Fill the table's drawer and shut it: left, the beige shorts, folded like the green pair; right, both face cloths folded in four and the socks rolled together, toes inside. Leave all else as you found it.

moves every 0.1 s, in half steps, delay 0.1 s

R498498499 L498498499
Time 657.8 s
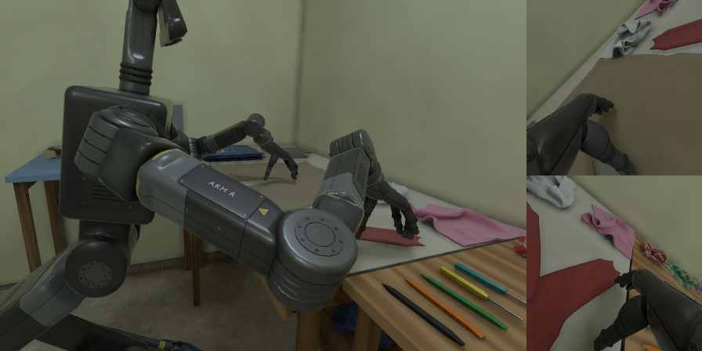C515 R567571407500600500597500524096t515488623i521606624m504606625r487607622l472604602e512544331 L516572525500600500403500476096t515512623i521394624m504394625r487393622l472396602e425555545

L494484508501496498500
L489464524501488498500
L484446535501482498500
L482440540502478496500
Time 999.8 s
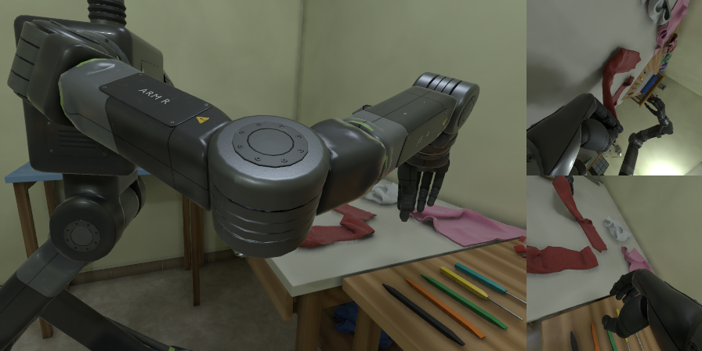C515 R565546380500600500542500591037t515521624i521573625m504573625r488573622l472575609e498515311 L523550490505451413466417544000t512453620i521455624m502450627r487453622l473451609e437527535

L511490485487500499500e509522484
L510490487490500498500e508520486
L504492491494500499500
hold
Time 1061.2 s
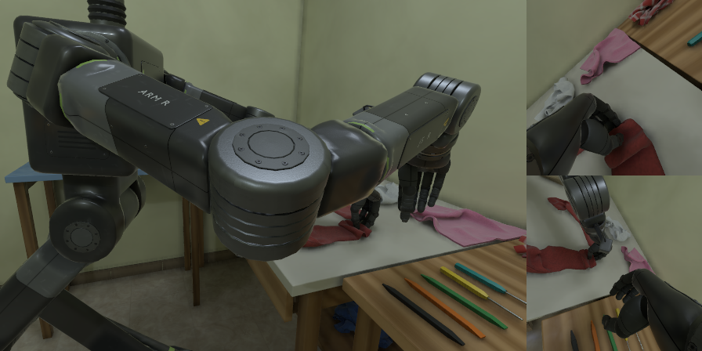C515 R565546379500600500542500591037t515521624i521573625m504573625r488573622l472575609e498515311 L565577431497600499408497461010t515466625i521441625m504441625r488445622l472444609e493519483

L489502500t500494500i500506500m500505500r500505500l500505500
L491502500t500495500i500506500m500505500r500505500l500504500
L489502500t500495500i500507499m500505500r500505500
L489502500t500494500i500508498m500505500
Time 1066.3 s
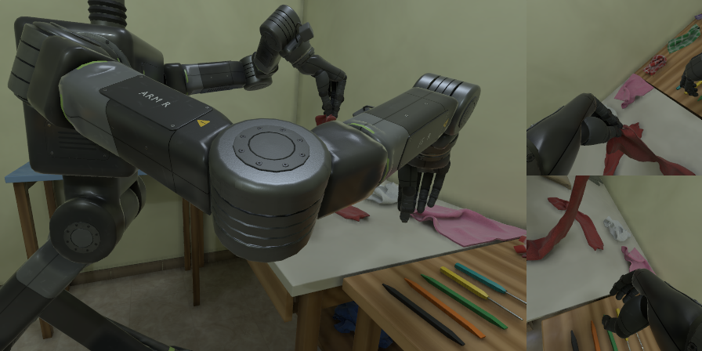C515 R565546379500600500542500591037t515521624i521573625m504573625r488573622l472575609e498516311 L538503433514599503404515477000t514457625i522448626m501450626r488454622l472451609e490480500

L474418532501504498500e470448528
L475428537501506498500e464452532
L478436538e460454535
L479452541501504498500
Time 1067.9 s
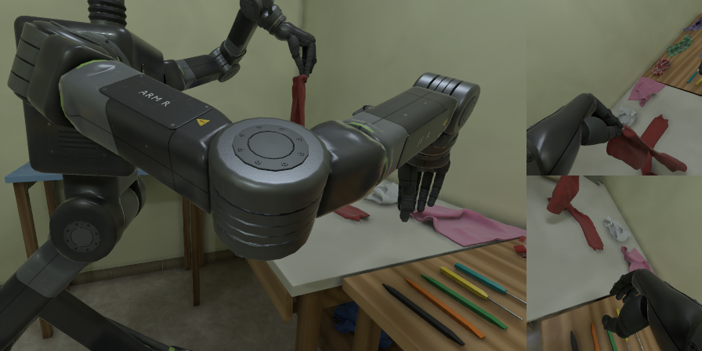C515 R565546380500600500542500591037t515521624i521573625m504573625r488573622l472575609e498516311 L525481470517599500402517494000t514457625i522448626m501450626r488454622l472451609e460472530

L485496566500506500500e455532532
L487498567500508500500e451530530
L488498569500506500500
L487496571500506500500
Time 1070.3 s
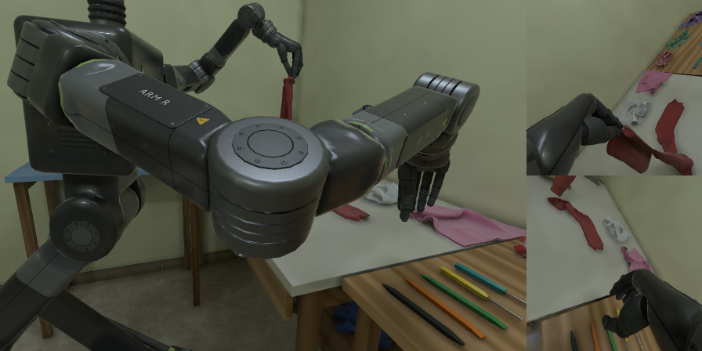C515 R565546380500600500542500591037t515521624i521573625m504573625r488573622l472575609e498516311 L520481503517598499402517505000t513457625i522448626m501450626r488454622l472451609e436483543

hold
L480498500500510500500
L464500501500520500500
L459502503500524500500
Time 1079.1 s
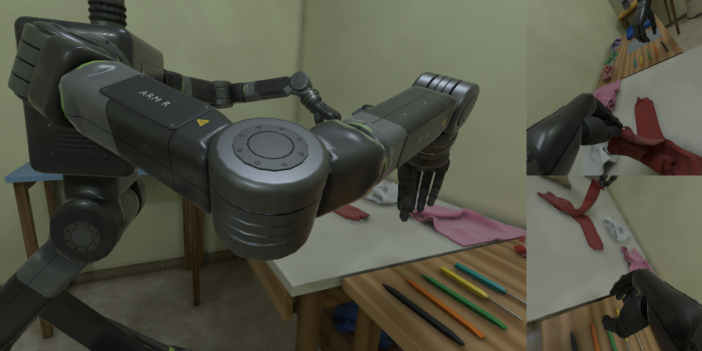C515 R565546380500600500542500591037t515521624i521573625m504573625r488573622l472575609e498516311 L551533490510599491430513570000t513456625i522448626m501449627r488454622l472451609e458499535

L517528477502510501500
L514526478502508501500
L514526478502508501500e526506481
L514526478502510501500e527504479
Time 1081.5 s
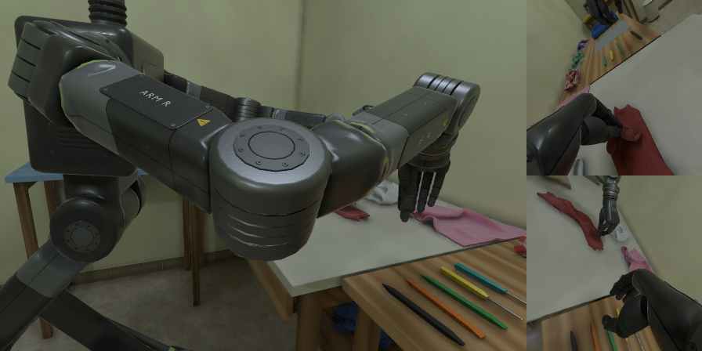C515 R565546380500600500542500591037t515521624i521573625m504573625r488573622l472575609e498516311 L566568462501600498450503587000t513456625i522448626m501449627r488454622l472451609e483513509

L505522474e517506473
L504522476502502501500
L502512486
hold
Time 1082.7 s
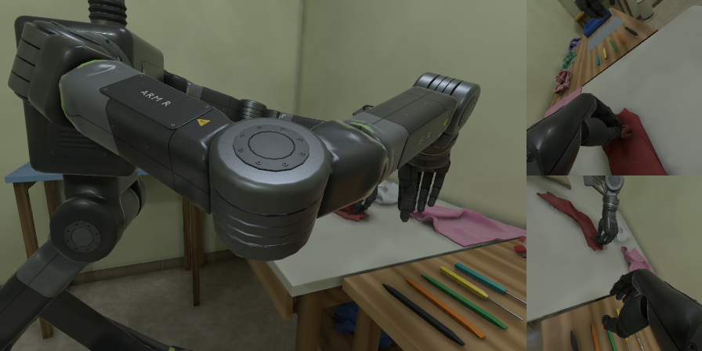C515 R565546380500600500542500591037t515521624i521573625m504573625r488573622l472575609e498516311 L568574455499600501453499588001t513458625i521443626m503441626r486441623l469438611e487514502

L500496496504504502500t501524499i499483499m501485499r502486498
L502494496t500510499i500492499m501494499r501494499l502495499
L501494494502502501500t500502500
L501494492i500499500
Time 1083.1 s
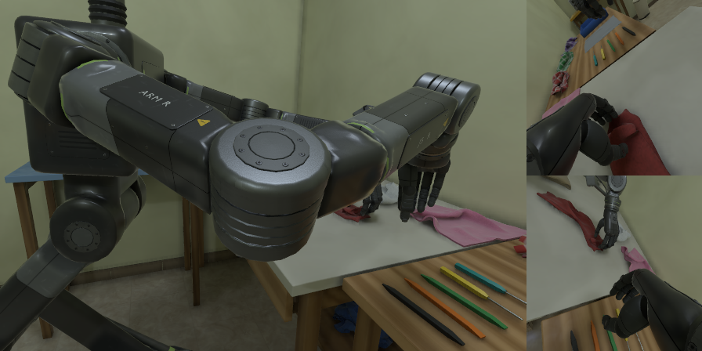C515 R565546380500600500542500591037t515521624i521573625m504573625r488573622l472575609e498516311 L568573454498600503455497589049t515486624i521421625m504422625r488421622l472419609e488513499

L502494490500500500500
L503492488
L502490486
L504490486
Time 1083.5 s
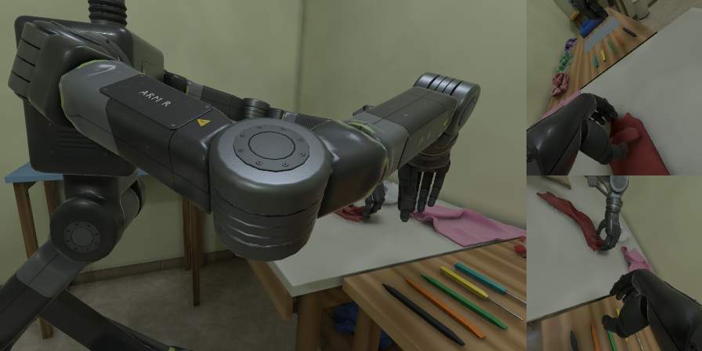C515 R565546380500600500542500591037t515521624i521573625m504573625r488573622l472575609e498516311 L569573452498600503455496589049t515485624i521421625m504421625r488421622l473419609e489513497

L504490486
L503492488
L501494492
L500494496
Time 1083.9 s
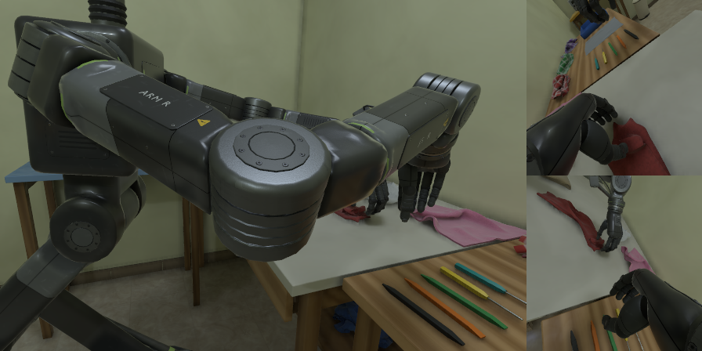C515 R565546380500600500542500591037t515521624i521573625m504573625r488573622l472575609e498516311 L571571449498600503455496589049t515485624i521421625m504421625r488421622l473419609e491512495

hold
hold
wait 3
L498500504
hold
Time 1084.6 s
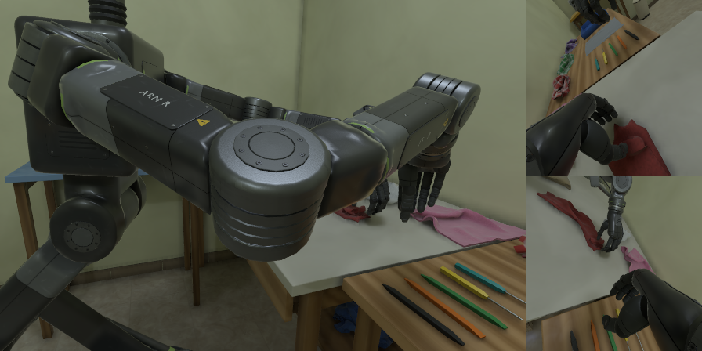C515 R565546380500600500542500591037t515521624i521573625m504573625r488573622l472575609e498516311 L571571449498600503455496589049t515485624i521421625m504421625r488421622l473419609e491512495

L497498503
hold
hold
L497502501
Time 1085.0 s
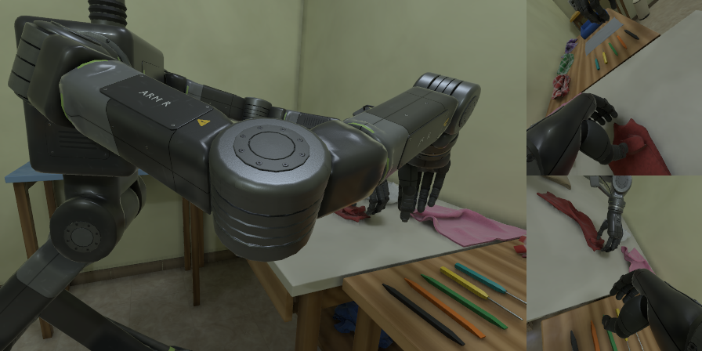C515 R565546380500600500542500591037t515521624i521573625m504573625r488573622l472575609e498516311 L571571449498600503455496589049t515485624i521421625m504421625r488421622l473419609e491512495

L497508501
L497512501
L499512502
L499512502
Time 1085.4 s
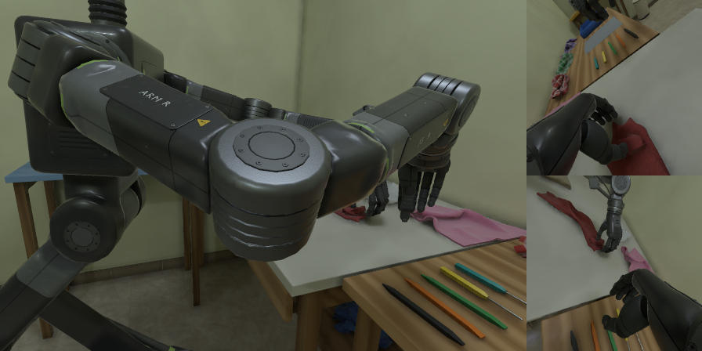C515 R565546380500600500542500591037t515521624i521573625m504573625r488573622l472575609e498516311 L571573449498600503455496589049t515485624i521421625m504421625r488421622l473419609e491513494

L497512501
L497512501
L497510503
hold
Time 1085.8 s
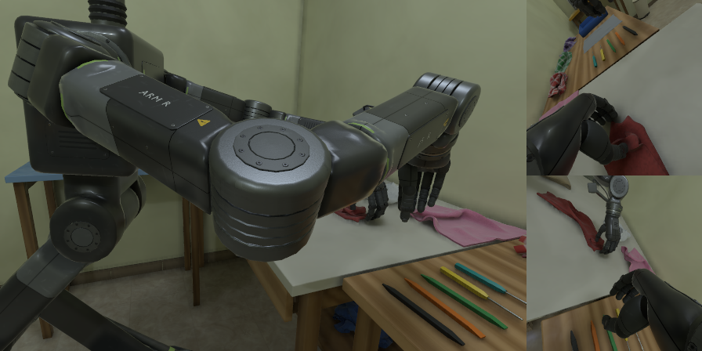C515 R565546380500600500542500591037t515521624i521573625m504573625r488573622l472575609e498516311 L571576450498600503455496589049t515485624i521421625m504421625r488421622l473419609e491514493

L497500501
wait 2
Lt499501500
hold
L497500501
L497502501
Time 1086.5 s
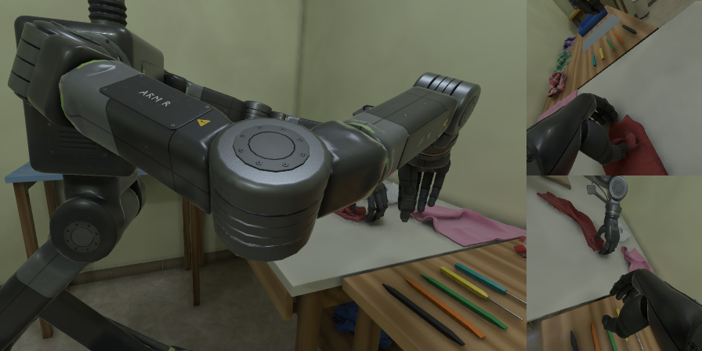C515 R565546380500600500542500591037t515521624i521573625m504573625r488573622l472575609e498516311 L571577450498600503455496589049t515485624i521421625m504421625r488421622l473419609e491515493

L497502501
L497502501
hold
Lm500500501
Lt500500501
L497502501
hold
Lm500499500
hold
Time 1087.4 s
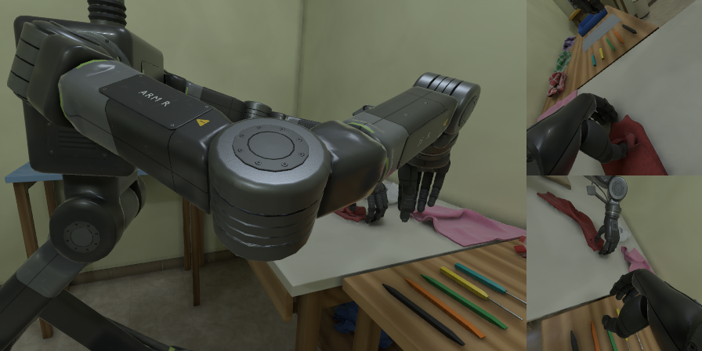C515 R565546379500600500542500591037t515521624i521573625m504573625r488573622l472575609e498516311 L571577449498600503455496589049t515485625i521421625m504422625r488421622l473419609e491515493

hold
Lt500495499i500504500m500504500r500505500l500504500
Li500505500l500505500
Lt500495499i500505500m500505500r500505500l500505500
Lt500496500i500505500m500504500r500506500l500505500
Lt500496500i500505500m500504500r500506500l500505500
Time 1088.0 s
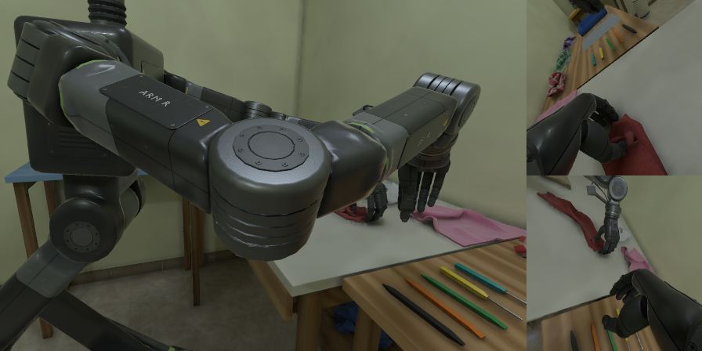C515 R565546380500600500542500591037t515521624i521573625m504573625r488573622l472575609e498516311 L571577450498600503455496589040t515481624i521426625m504427625r488426622l473424609e491515493

Li500505500m500504500r500506500l500505500
Lt500496500i500505500m500504500r500506500l500505500
Lt500496500i500505500m500504500r500506500l500505500
Lt500495500i500505500m500504500r500506500l500505500
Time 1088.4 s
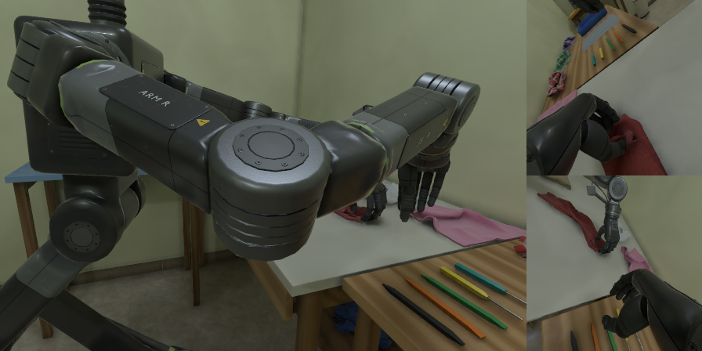C515 R565546380500600500542500591037t515521624i521573625m504573625r488573622l472575609e498516311 L571577450498600503455496589032t515479624i521433625m504432625r488435622l473431609e491515493

L497502501t500495500i500505500m500504500r500506500l500505500
Lt500494500i500505500m500504500r500506500l500505500
Lt501494500i500505500m500504500r500506500l500505500
Lt501494500i500505500m500504501r500506500l500505500
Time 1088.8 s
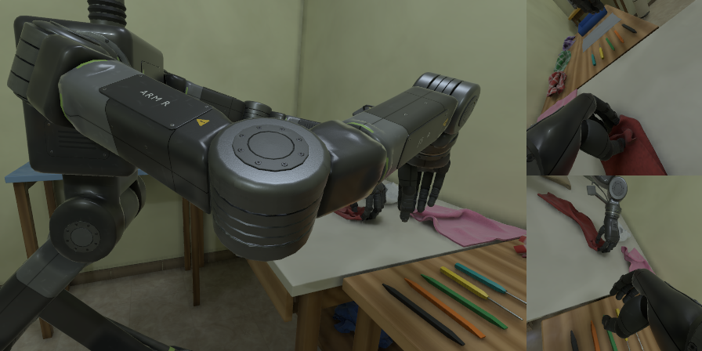C515 R565546380500600500542500591037t515521624i521573625m504573625r488573622l472575609e498516311 L571577450498600503455496589023t514476625i521439625m504437625r488442622l472437609e491515493

Lt501493500i500505500m500504501r500506500l500505500
L498500499t500493500i500506500m500505500r500506499l500505500
Lt500493500i500506500m500506500r500506499l500505500
L497502501t500492499i500506499m500506499l500505500
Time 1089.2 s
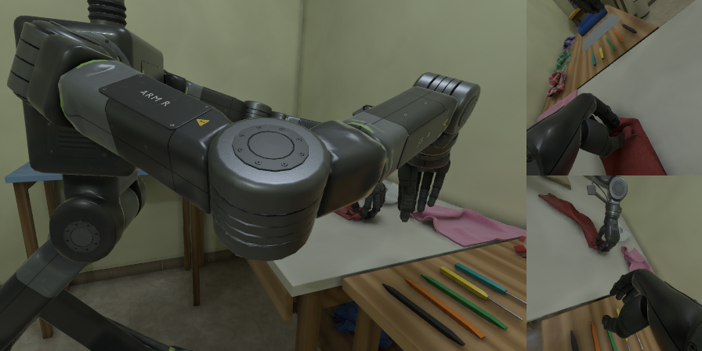C515 R565546380500600500542500591037t515521624i521573625m504573625r488573622l472575609e498516311 L571577450498600503455496589011t515470625i521445626m504442626r487450622l472444609e491515492

Lt500492500i500507499m500506500l500505500
Lt500492500i500506499m500505500l500505500
Lt501497499m500505500
Lt501491498i500504499m500503499
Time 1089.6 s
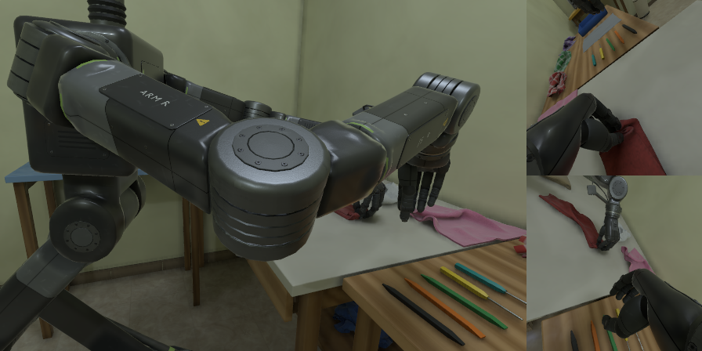C515 R565546380500600500542500591037t515521624i521573625m504573625r488573622l472575609e498516311 L571577450498600503455496589003t514466626i521450626m504448626r487453621l472450609e491515493

L497502503t502477493i499509497m500506497
L493502506t504466486i498515493m501508495
L492502507t505462482i497519491m501510494
L494502508
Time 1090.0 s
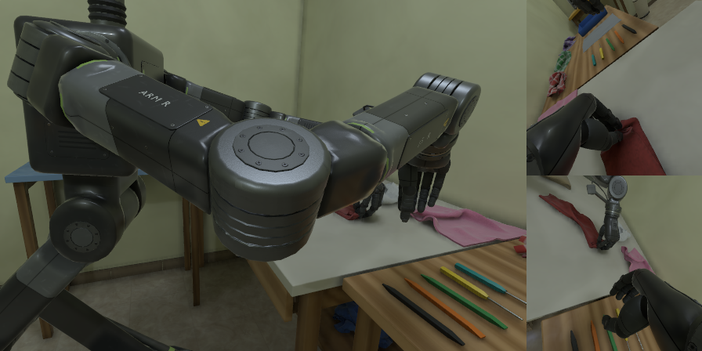C515 R565546379500600500542500591037t515521624i521573625m504573625r488573622l472575609e498516311 L571577450498600503455496589000t515463625i522449626m504449626r487453621l472451609e491515493

L494502508
L494502508
L494502508
L493502510t504464482i496521490
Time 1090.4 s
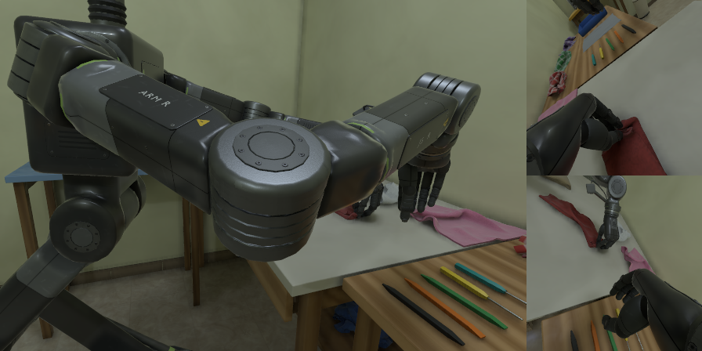C515 R565546379500600500542500591037t515521624i521573625m504573625r488573622l472575609e498516311 L570577451498600503455497589000t515462625i523449626m504449625r487453621l472451609e490515494

L491502509
L492504507
L494504508
L494502508m501510495
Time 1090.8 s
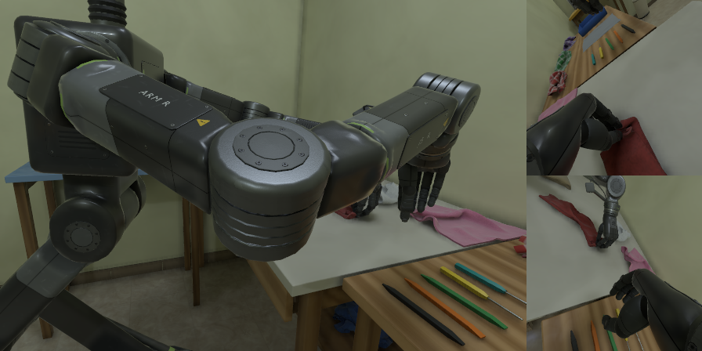C515 R565546380500600500542500591037t515521624i521573625m504573625r488573622l472575609e498516311 L569577452498600503455497589000t514462625i521448626m504449625r487453621l472451609e489515496

L493504510
L493504510
L493504510
L491504509
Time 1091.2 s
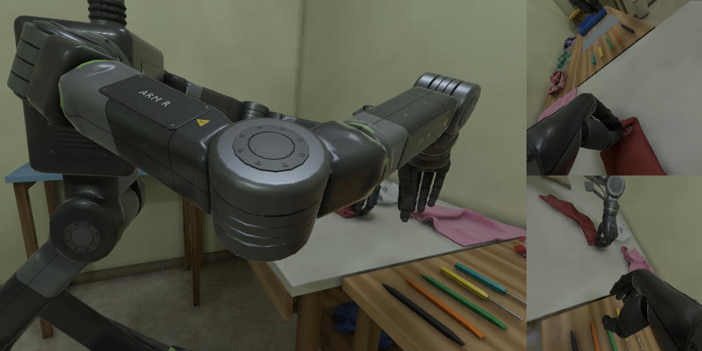C515 R565546379500600500542500591037t515521624i521573625m504573625r488573622l472575609e498516311 L569577454498600503455497589000t514462625i521448626m504449626r487453621l472451609e489515497

L492504507
L494504508
hold
hold
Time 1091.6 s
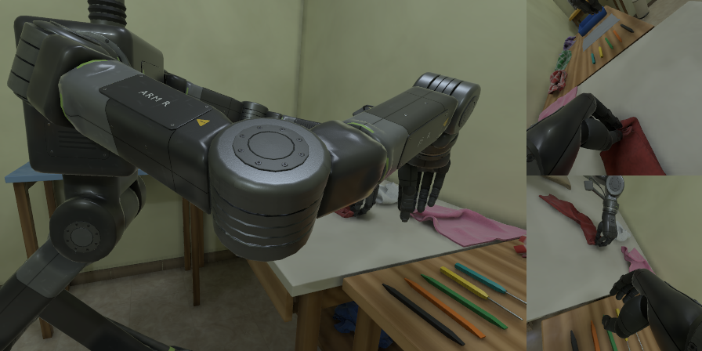C515 R565546379500600500542500591037t515521624i521573625m504573625r488573622l472575609e498516311 L568577455498600503455497589000t514462625i521448626m504449626r487453621l472451609e488515498

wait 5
L496496505491500496500
L494494508483498490500
L493492510477498487500
L491488509476500489500
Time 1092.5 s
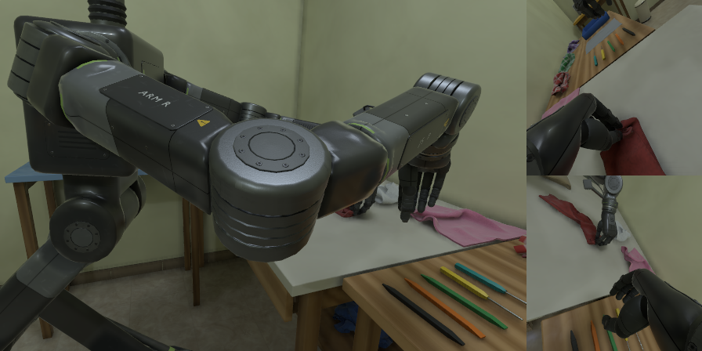C515 R566546379500600500542500591037t515521624i521573625m504573625r488573622l472575609e498516311 L568576455501600497455503589000t514462625i521448626m505449626r487453621l472451609e486517501

L493488510476500489500
L493490510477500487500
L494490508477500487500
L493488510476500489500
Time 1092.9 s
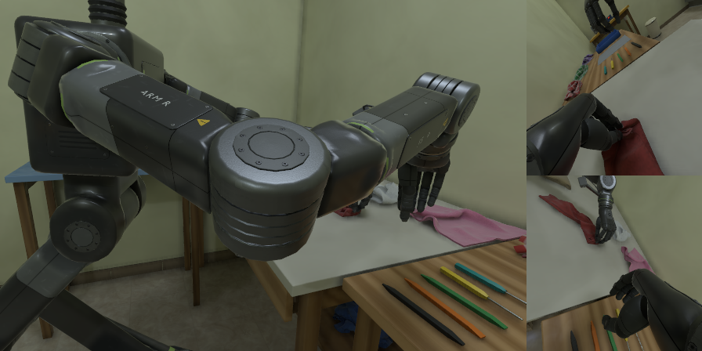C515 R565546380500600500542500591037t515521624i521573625m504573625r488573622l472575609e498516311 L567575456510598481456521587000t514462625i521448626m505449626r487453621l472451609e481522506

L493490510478500490500
L492492512478500490500
L492492512478500490500
L492494512479500488500
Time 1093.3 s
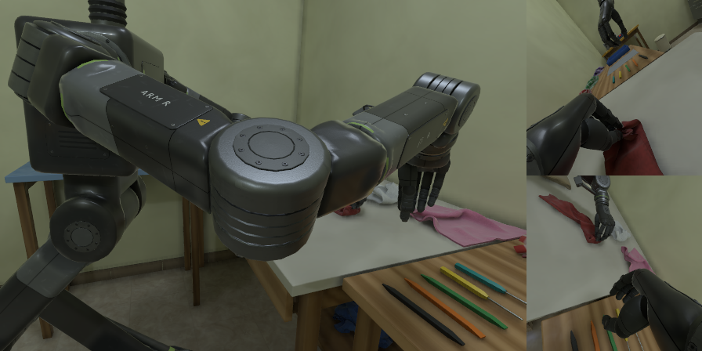C515 R565546380500600500542500591037t515521624i521573625m504573625r488573622l472575609e498516311 L567572458517592466458538582000t514462625i521448626m505449626r487453621l472451609e476527509

L492496512479500488500
L491498511478500490500
L491498509480500491500
L493500510480500491500t505465483
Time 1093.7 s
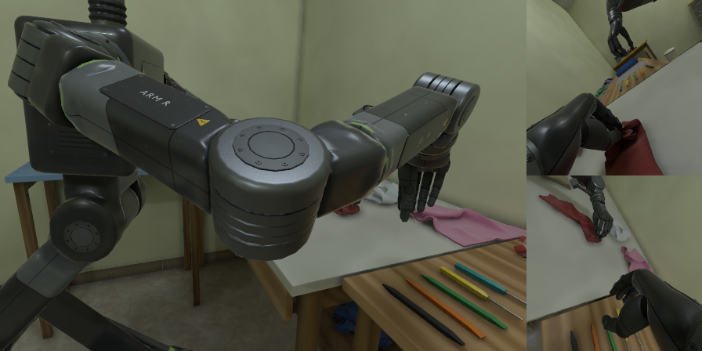C515 R565546380500600500542500591037t515521624i521573625m504573625r488573622l472575609e498516311 L566572460524584452462554575000t514462625i521448626m505449626r487453621l472451609e472533509

L493500510482500492500
L493500510482500492500m500511494
L491500511482500492500
L491502511482500492500e499510493
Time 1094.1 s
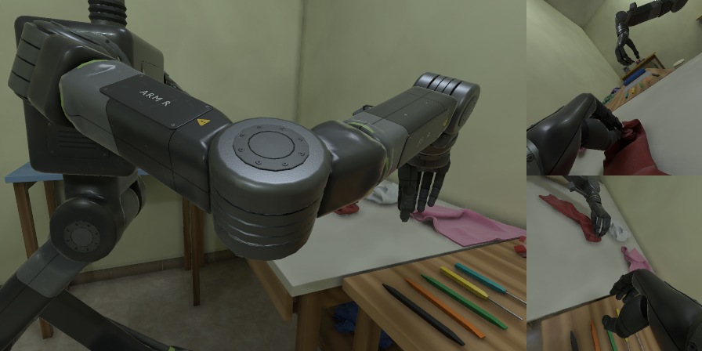C515 R565546380500600500542500591037t515521624i521573625m504573625r488573622l472575609e498516311 L565572462529576442466565567000t514461625i521448626m504449626r487453621l472451609e470537507

L492504512484500491500e502508490
L492502512484500491500
L495500506
L497498503496500498500
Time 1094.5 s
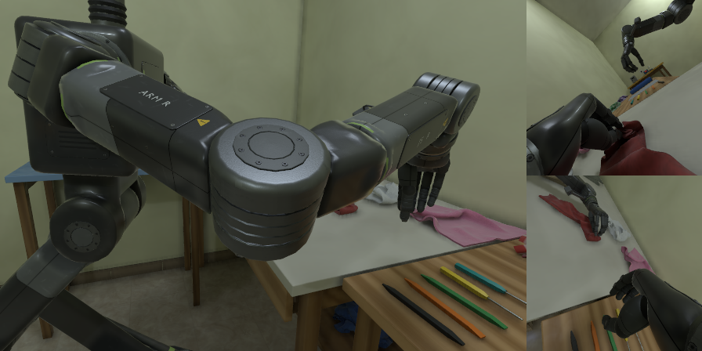C515 R565546380500600500542500591037t515521624i521573625m504573625r488573622l472575609e498516311 L564572464534566433470575559000t514461625i521447626m502450625r487453621l472451609e469539505

L498498499
hold
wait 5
L496494505
L492492512
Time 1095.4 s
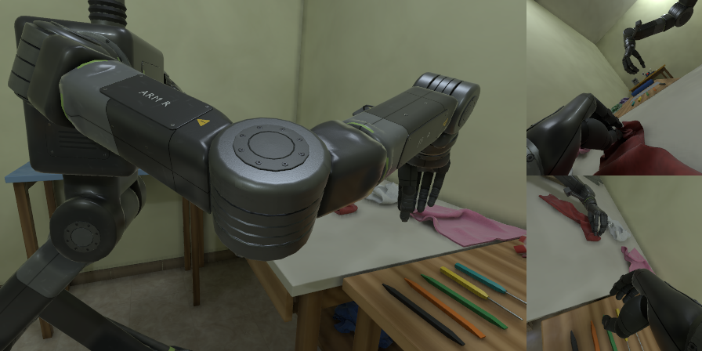C515 R565546380500600500542500591037t515521624i521573625m504573625r488573622l472575609e498516311 L563572464535565432471576557000t514461625i521447626m502450625r487453621l472451609e469540505

L489494515
L489496515
L492498512
L493498510
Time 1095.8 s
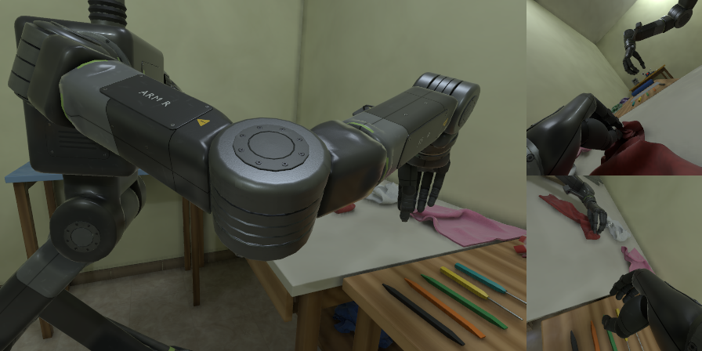C515 R565546380500600500542500591037t515521624i521573625m504573625r488573622l472575609e498516311 L562572467535565432470576558000t514461625i521447626m502450625r487453621l472451609e468540507

L493498510
L493500510
L494502508
L495504506
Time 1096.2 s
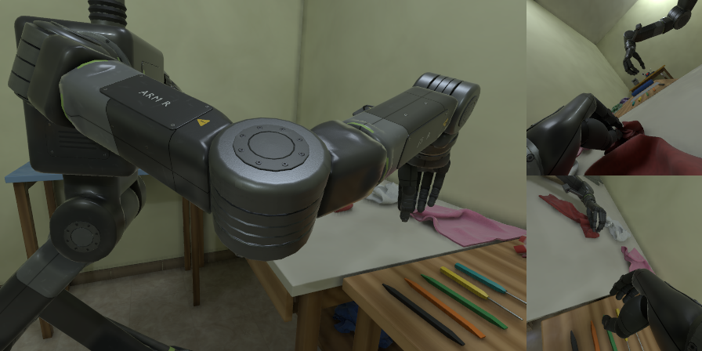C515 R565546380500600500542500591037t515521624i521573625m504573625r488573622l472575609e498516311 L561572469535565432471576558000t514461625i521447626m502450625r487453621l472451609e467540508

hold
hold
hold
L498498499509500504500
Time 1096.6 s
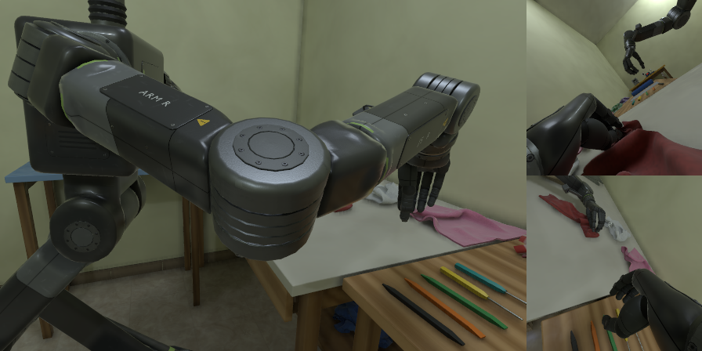C515 R565546380500600500542500591037t515521624i521573625m504573625r488573622l472575609e498516311 L561573470535565432471576557000t514461625i521447626m502450625r487453621l472451609e467540507

L497496501518500508500t504475488i499515493m503504497r499495501l499495501
L497494503524500511500t502498497i500496499m502488500r499482502l498486502
L497496503524500511500t500519500i499480500m500479501r499472502l499475501
L497496501521500512500t500525500i499477499m501476500r501475500l502475499
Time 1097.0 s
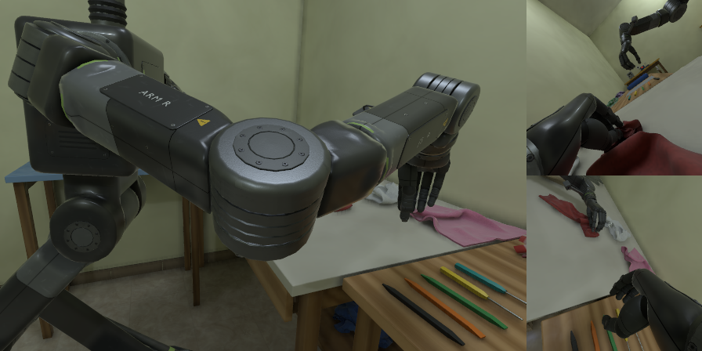C515 R565546380500600500542500591037t515521624i521573625m504573625r488573622l472575609e498516311 L560573470531573439467568565000t515460624i523446626m503446625r487446622l471445611e466538511

L497494501521500512500t500523501i499481499r501487498
L497494501524502511500t500510500m501492499r501495498
L497494503524500511500t500504500i499498500e510466518
L497496503524500511500r500499500
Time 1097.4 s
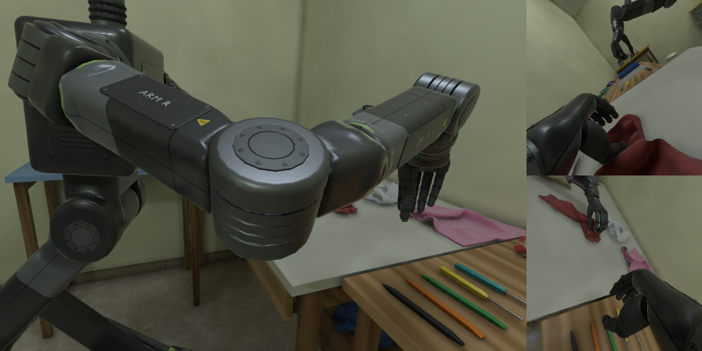C515 R565546380500600500542500591037t515521624i521573625m504573625r488573622l472575609e498516311 L560573471524584452462554575045t515483624i521422625m504423625r487423621l473420610e466533514

L496494505524500511500t500502500
L496496505524500511500t500501500
L497494503523500513500t500499500
L497496503525500513500t500499500
